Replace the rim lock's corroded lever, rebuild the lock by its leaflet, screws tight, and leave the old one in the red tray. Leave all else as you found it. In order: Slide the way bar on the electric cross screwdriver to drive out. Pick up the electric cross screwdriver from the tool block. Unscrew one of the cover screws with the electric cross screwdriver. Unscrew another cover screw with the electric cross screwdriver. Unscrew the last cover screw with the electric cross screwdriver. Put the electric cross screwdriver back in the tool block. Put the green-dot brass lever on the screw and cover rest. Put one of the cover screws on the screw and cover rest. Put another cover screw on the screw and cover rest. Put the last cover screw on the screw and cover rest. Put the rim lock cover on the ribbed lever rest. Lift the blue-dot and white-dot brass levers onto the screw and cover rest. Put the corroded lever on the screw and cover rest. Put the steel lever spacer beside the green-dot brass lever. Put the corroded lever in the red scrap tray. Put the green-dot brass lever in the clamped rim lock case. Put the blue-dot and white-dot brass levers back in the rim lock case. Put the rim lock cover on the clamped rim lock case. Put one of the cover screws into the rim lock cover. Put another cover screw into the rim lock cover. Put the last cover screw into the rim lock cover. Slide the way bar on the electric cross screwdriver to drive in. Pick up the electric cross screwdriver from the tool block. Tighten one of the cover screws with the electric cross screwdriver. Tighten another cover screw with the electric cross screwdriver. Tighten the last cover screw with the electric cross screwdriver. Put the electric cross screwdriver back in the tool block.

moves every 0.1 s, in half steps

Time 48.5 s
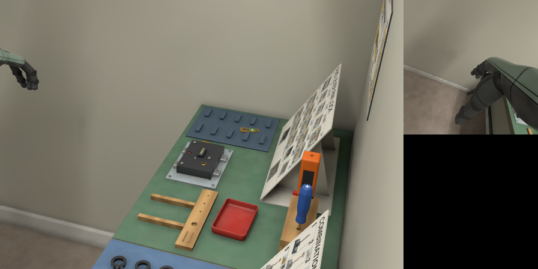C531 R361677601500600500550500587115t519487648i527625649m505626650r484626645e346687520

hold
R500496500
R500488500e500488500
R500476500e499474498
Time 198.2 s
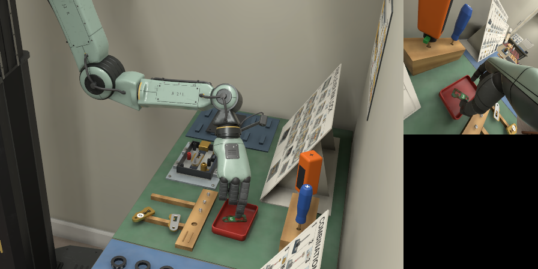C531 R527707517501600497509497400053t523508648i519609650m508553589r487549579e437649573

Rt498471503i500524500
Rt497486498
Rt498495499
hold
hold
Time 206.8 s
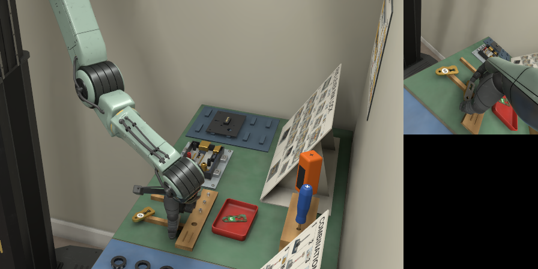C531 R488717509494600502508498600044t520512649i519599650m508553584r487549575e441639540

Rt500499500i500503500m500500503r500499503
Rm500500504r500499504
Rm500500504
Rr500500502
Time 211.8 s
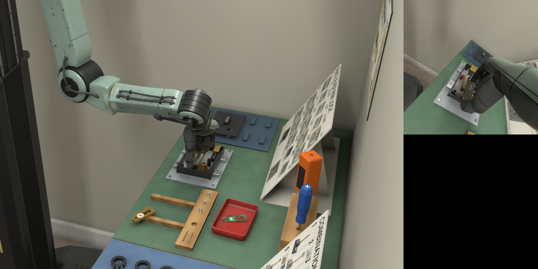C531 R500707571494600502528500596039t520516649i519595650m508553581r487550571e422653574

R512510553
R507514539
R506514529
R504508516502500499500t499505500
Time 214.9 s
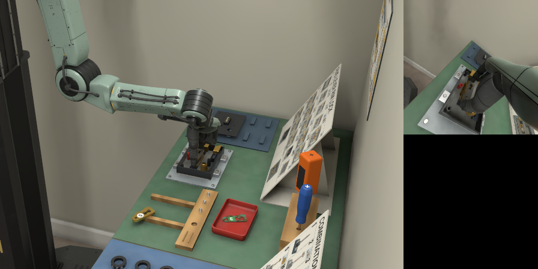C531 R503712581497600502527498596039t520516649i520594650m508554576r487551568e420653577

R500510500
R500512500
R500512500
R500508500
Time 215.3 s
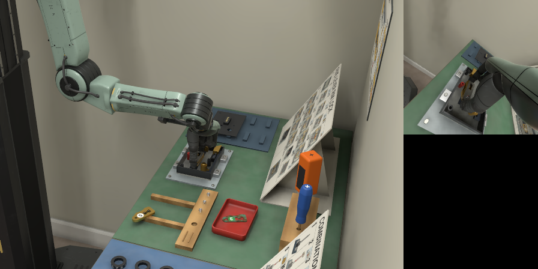C531 R503715581497600502527498596039t520516649i520594650m508554576r487551568e420653577

hold
hold
R500500500
hold
hold
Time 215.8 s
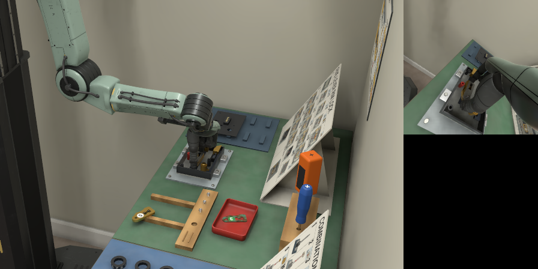C531 R503715581497600503527498596038t520516649i520594650m508554576r487551568e420653577

hold
Rt501508499i500493499
Rt500501500i500499500
Rt500499500i500501500
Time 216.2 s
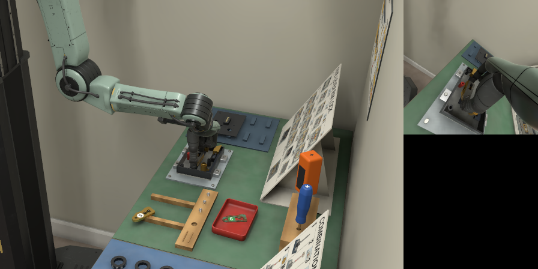C531 R503715581497600503527498596039t520516649i520594650m508554576r487551568e420653577

hold
Rt500499500i500501500
Rt500499500
Rt500496500i500504500
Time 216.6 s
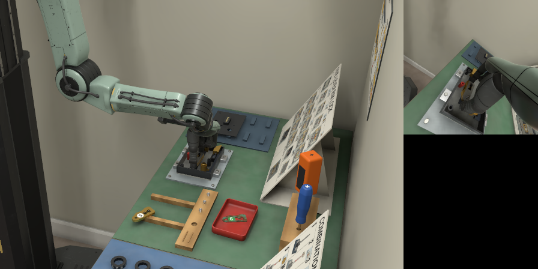C531 R503715581497600503527498596042t520514649i520596650m508554576r487551568e420653577

Rt500495500i500507500m500499505r500498505
Rt500497500m500500507r500499506
Rt500500499i500502500m500500507r500499507
Rt500501500m500500507r500499506
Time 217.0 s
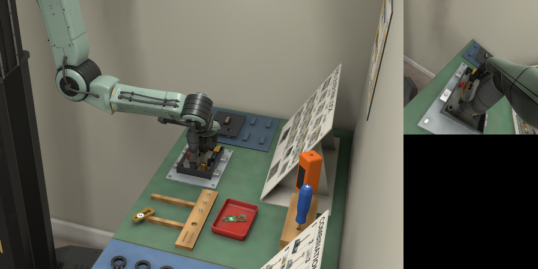C531 R503715581497600502527498596048t520510649i520602650m508554583r487550574e420653577

Ri500499500m500499506r500499505
hold
hold
R500494500
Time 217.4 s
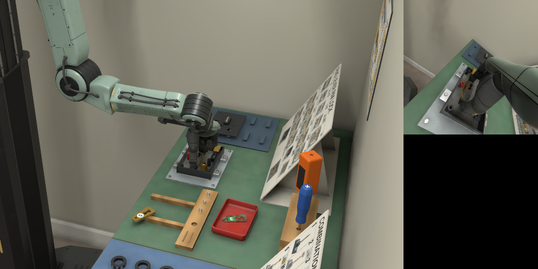C531 R503715581497600502527498596047t520511649i520601650m508552589r487549579e420653577

R500484500
R497470499
R495460494500502500500i500499500m500500501
R484466470500508500500t500502500i500496500m499500500
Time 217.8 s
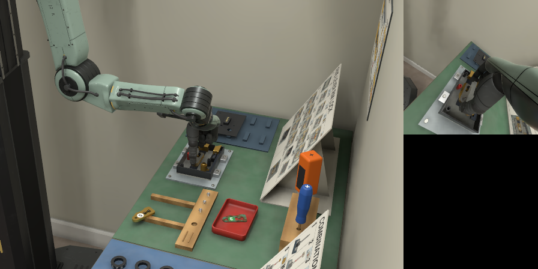C531 R502709580498600502528498596047t520511649i520601650m508552589r487549579e419653577

R470482443501514502500t499500500i500499500
R460494424501518502500
R454500413499520503500
R453502410499520503500m501500501
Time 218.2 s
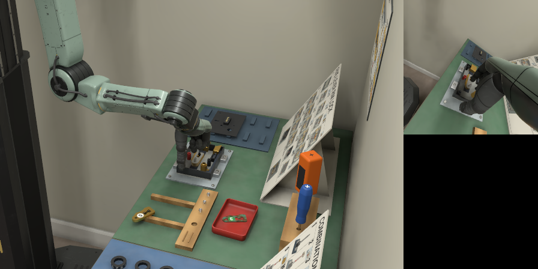C531 R494706565498600503540498592046t519511649i520600650m507553589r487549579e414654577

R453504411499520503500
R453504411499520503500
R453504411499520503500t501500500
R453502410499520503500
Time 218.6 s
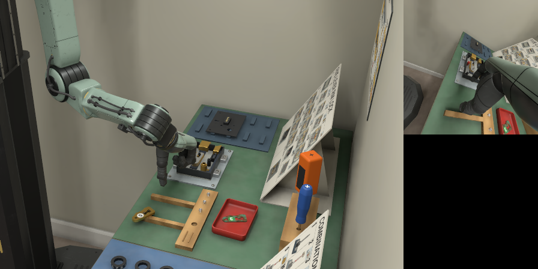C531 R484707546498600505554497584046t519511649i520600650m508553590r487549579e413654575

R453502410497520504500
R453502411498520505500
R453504411499520503500
R455508415499520503500
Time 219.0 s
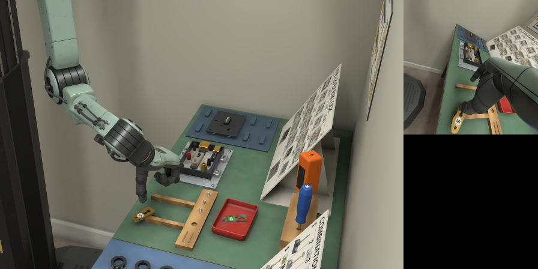C531 R475707529498600506565497576046t520511649i520600650m508553590r487549579e414653570

R460512424499518503500
R475522452499510503500
R490532481497504504500
R498524496
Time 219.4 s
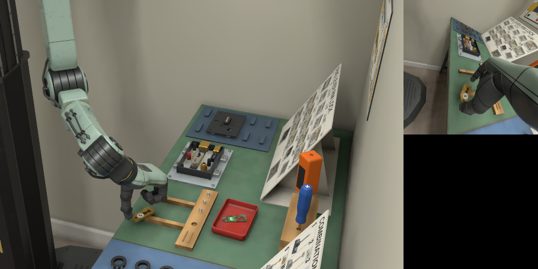C531 R468712515497600506572498569046t520511649i520600650m508553590r487549579e414652564

R500508500498500501500
hold
hold
R499510498
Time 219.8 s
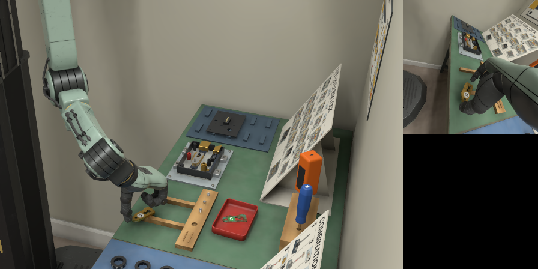C531 R468713515497600506572498569046t520511649i520600650m508553590r487549579e414652565

R500520500499500498500
R502520499
R500514500
hold
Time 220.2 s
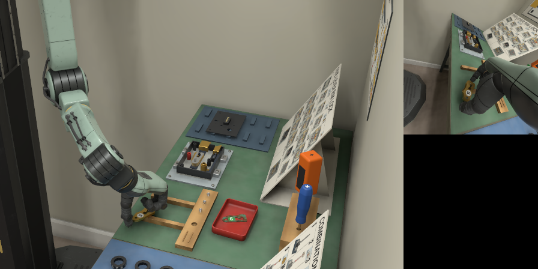C531 R468717515497600505572498569046t520511649i520600650m508553590r487549579e414652564

R500502500
Rt500501500i500498500
Rt500504500i500495500
R500500500
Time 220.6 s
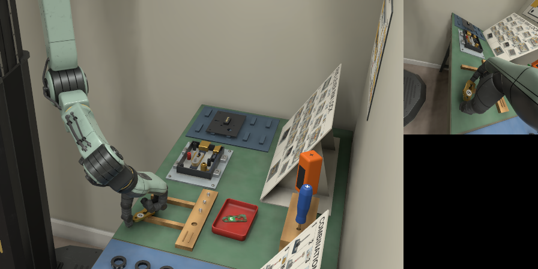C531 R468717515498600505572498569044t520512649i520598650m508553590r487549579e414652564

Rt500504500i500495500
Rt500504500i500495500
Rt500500499i500499500
Rt500504500i500496500m500500498r500500499
Rt500505500m500499496r500500496
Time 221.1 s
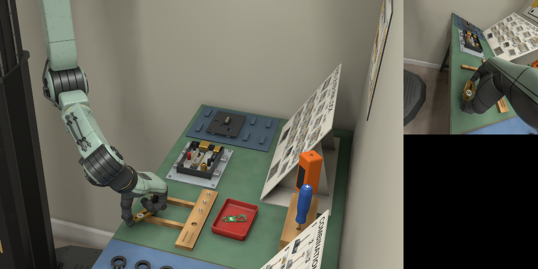C531 R468717515498600505572498569040t520514649i520595650m508553590r487549579e414652564

Rt500506500i500495500
Ri500494499m500500496r500500496
Ri501494499m500500496r500500497
Rm500500496r500501497
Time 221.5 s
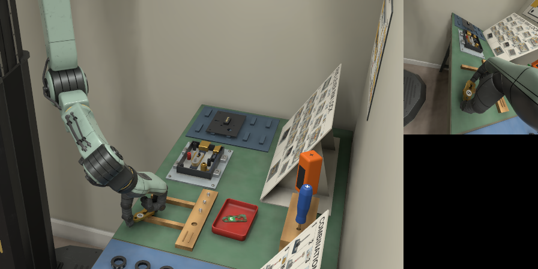C531 R468717515498600505572498569039t520515649i519594650m508552583r487549573e414652564

Ri501495500m500500497
R500498500
R501490502m500501498r500501499
R503482505
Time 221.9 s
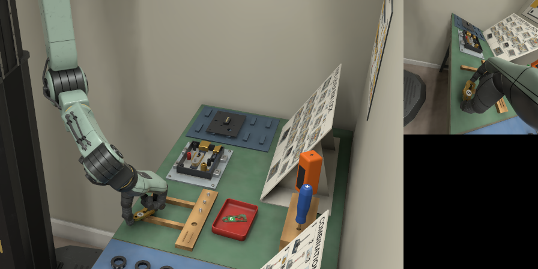C531 R468716515498600505572498569039t519515649i520594650m508553580r487550572e414652564

R508472516500496500500
R515466528500494500500
R520470537500492500500
R522476542500490500500
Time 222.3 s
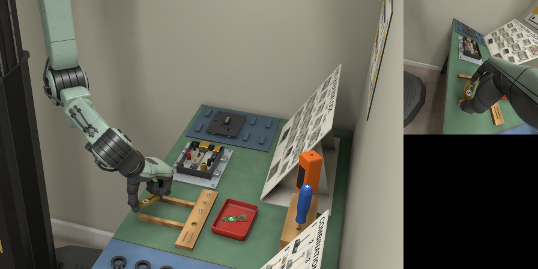C531 R471709522497600505569499573039t519515649i520594650m508553580r487551571e414653568

R529484555500486500500
R535492567500484500500
R538496573502484499500
R540496576502484499500
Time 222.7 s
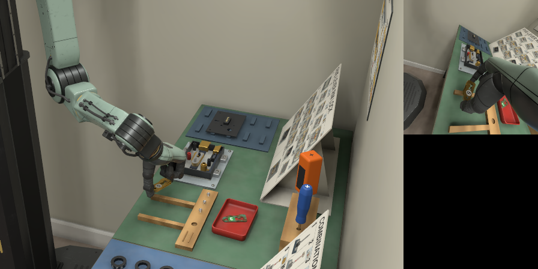C531 R479707537496600504560499580039t519515649i520594650m508553580r487551571e413654573

R540496576502482499500
R539498574502482499500
R539498574502484499500
R540496576502484499500
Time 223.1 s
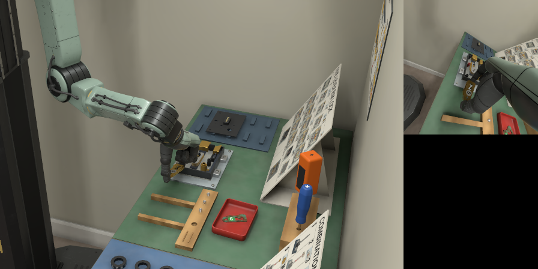C531 R488707553495600503548500588039t519515649i520594650m508553580r487551571e413654576

R540496576504482498500
R540498576504482498500
R539500574501484497500
R538500573501484497500
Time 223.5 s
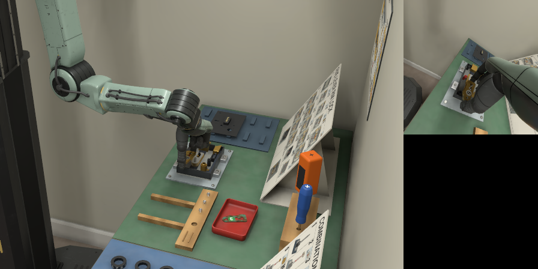C531 R496707570495600502536500593039t519515649i520594650m508553580r487551571e416654576

R532504560504486498500
R526510545504490498500
R520514534502494499500
R516512526502494499500
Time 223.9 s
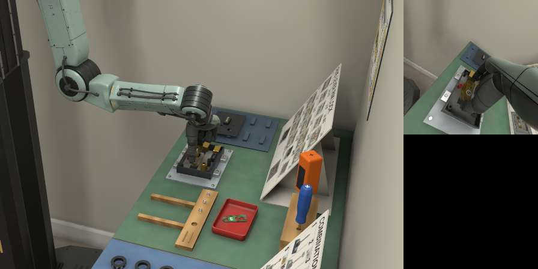C531 R502709580495600502529499596039t519515649i520594650m508553580r487551571e420653577

R507506514
hold
hold
hold
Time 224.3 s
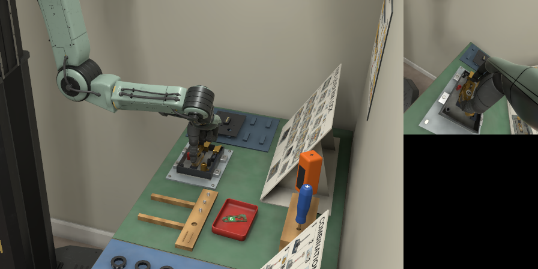C531 R502709581495600503528498596039t519515649i520594650m508553580r487551571e421653577

R500500500t501509499i501491499r500500499
R501502502501502502500t501512499i501489499m500501498r500500498
R501502502502502504500i501488499m500501497r500501497
R502500499t501512499
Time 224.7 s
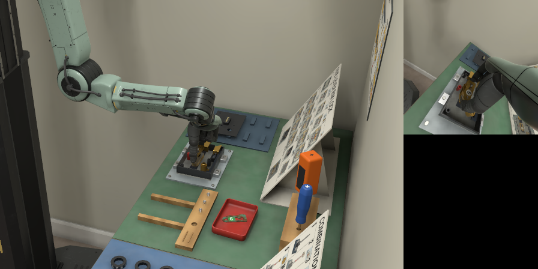C531 R502710581494600504529498596039t520516649i519594650m508554577r487551569e421653576

R501500497501500502500m500500498
R500502500502500504500r500500499
R500502500502500504500
hold
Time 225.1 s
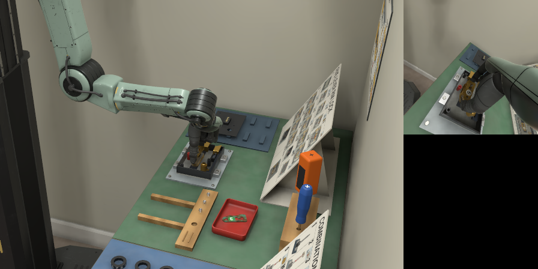C531 R502710581492600505529497596038t520516649i519593650m508554576r487551568e422653576

R500502500501500502500
R500504500
hold
hold
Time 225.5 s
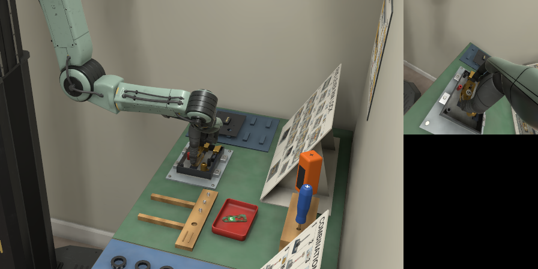C531 R502711581491599506529497596038t520516649i519594650m508554576r487551568e423653576

hold
hold
hold
hold
R500500500501500502500
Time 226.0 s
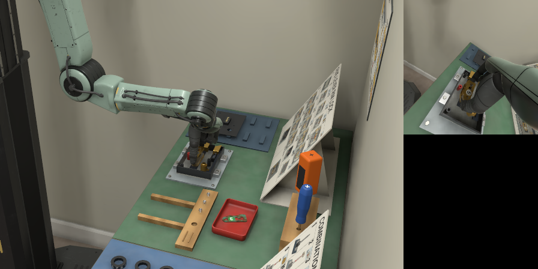C531 R502711581491599506529497596038t520516649i519594650m508554576r487551568e423653576

hold
R502500499501500502500
hold
R500500500501500502500
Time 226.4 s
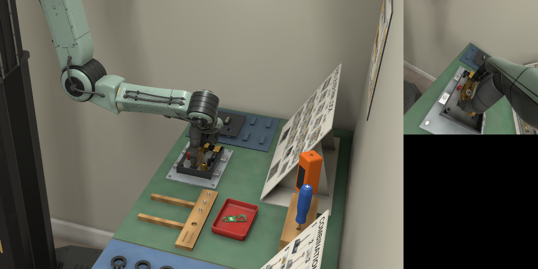C531 R503711581490599506529497596038t520516649i519594650m508554576r487551568e424652575

hold
R500500500501500502500
hold
R500500500501500502500
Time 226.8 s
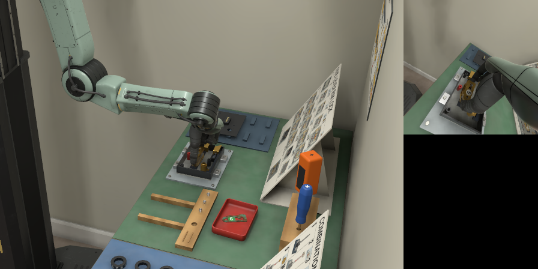C531 R503711581488599507529497596038t520516649i519594650m508554576r487551568e425652575

hold
R502500499501498502500
hold
R500500500501500502500
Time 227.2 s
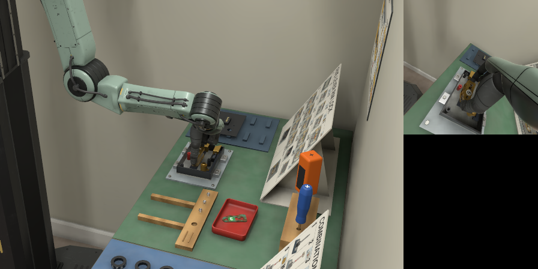C531 R503711581487599507528497596038t520516649i519594650m508554576r487551568e426652575

hold
R500500500501500502500
hold
Rt500512499
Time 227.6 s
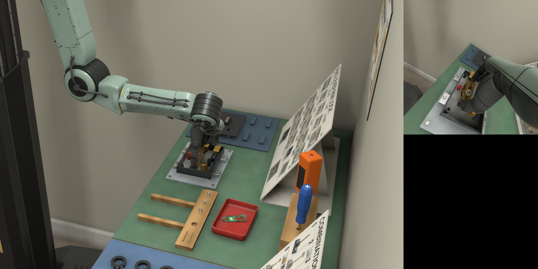C531 R503711581486599508528496596038t520516649i519594650m508554576r487551568e426652574

hold
hold
hold
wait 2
R500500500501502502500
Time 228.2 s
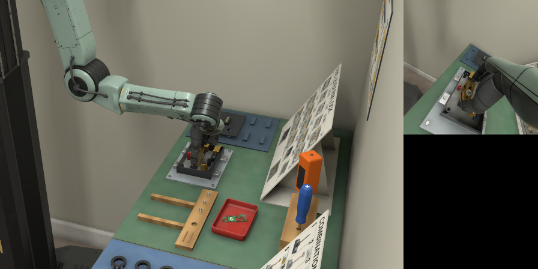C531 R503711581486599508528496596038t519516649i519594650m508554576r487551568e426652575

hold
hold
hold
hold
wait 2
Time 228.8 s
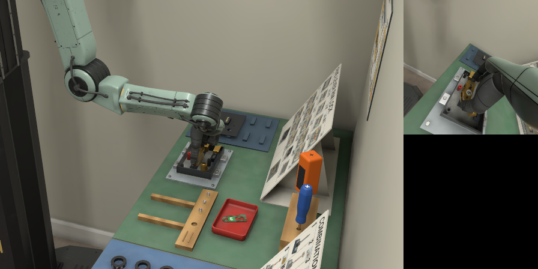C531 R503711581486599508529496596038t519516649i519594650m508554576r487551568e426652574

R500498500501500502500
hold
R500500500
hold
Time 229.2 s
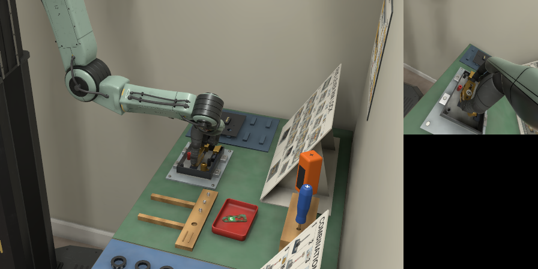C531 R503711581485598509529496596038t519516649i519594650m508554576r487551568e427652574

hold
R498500501499500498500
R498500501498500496500
R498500501497498495500
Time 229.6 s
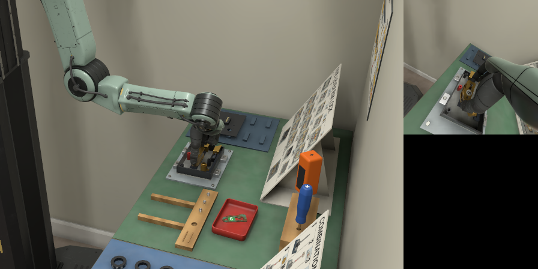C531 R503711581487599508529497596038t519516649i519594650m508554576r487551568e426652575

R498500501499498494500
R498500501499498494500
R500500500497498495500
R498500501497498495500
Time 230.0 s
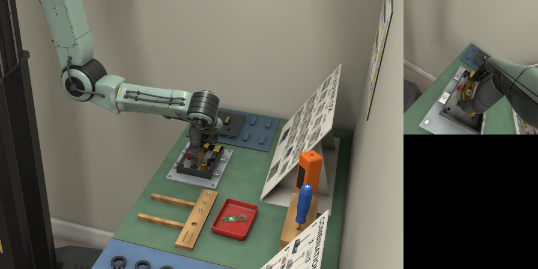C531 R503711581491599506527497596038t519516649i519594650m508554576r487551568e424652575

R498500501500498496500
R498500501500500496500
R500500500
R500502500499500498500
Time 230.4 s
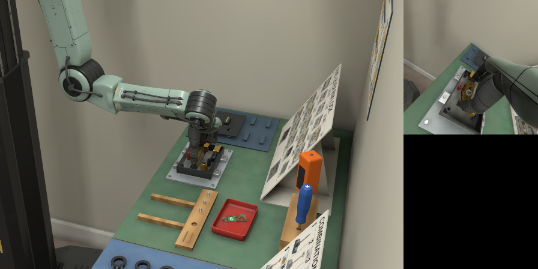C531 R502711581494600505527497596038t519516649i519594650m508554576r487551568e422653576

R500504500
R500504500
hold
hold
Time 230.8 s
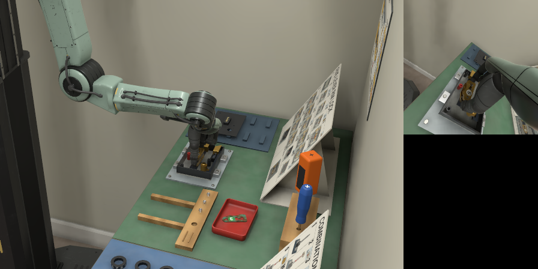C531 R503712581494600505526497596038t519516649i519594650m508554576r487551568e422653576

R500500500
hold
hold
R500500500501498502500
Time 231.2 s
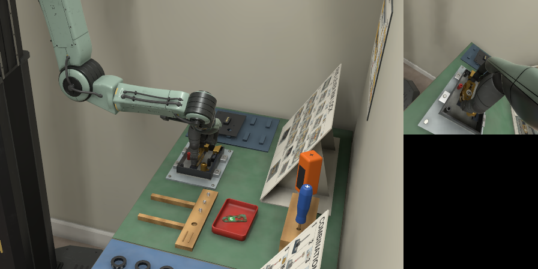C531 R503712581494600505526497596038t519516649i519594650m508554576r487551568e422653576

R502502499502498504500t502512499
hold
R500502500502500504500
R500502500
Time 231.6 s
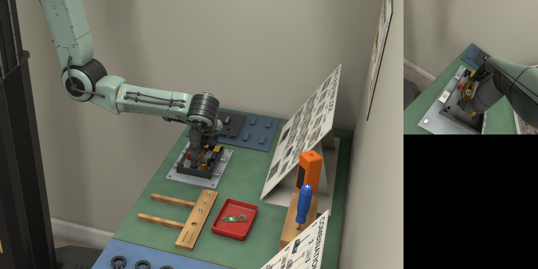C531 R503713581491599506526496597038t520516649i519594650m508554576r487551568e424652575

R502502499502500504500
R502502499500500504500
R502502499501500506500
R502502499
